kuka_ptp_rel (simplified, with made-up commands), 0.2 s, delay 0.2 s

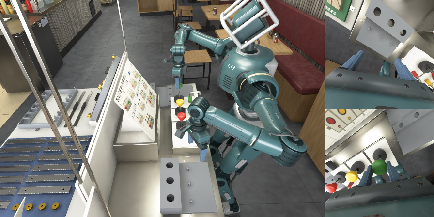R joints 108 31 -92 115 106 -90 101, 367 -79 258, 0 0 -100, -30 -95 0, 39. L joints 112 91 -96 121 -82 104 -129, 323 411 251, 0 1 -100, 35 -94 -1, 90. Torso joints 425. Base. Camera 418 992 913, 4 -79 -61, -100 0 -6

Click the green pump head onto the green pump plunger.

R: PTP_REL {A1 -0.13, A2 -0.01, A3 -0.09, A4 0.00, A5 -0.16, A6 0.10, A7 -0.01}
R: GRIP(29.6)
